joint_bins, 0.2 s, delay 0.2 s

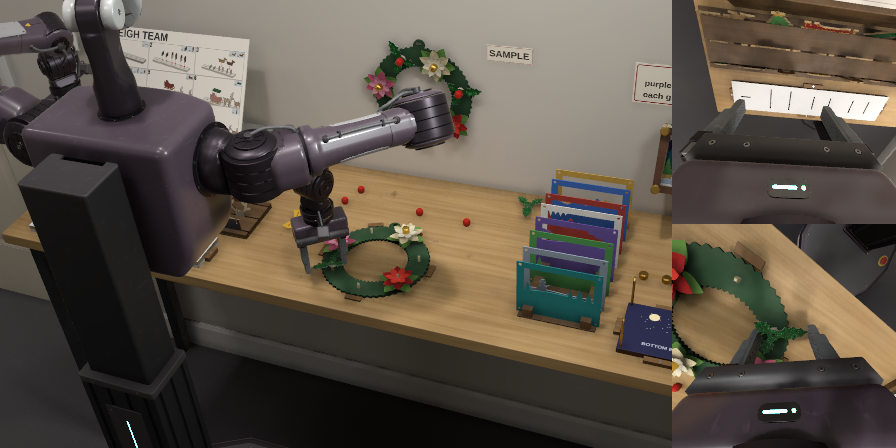R joints 93 51 -124 128 -63 -18 -55, 315 -191 34, 0 0 -100, -61 79 0, 67. L joints -4 115 -3 117 -71 19 120, 372 424 209, 0 0 -100, 0 -100 0, 110. Torso joints 765. Base. Camera -967 -913 1242, 70 38 -60, 39 -91 -11

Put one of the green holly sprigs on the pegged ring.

127 128 127 127 129 127 126 156 128 128 128 128 128 128 128 255 128 128 128 128
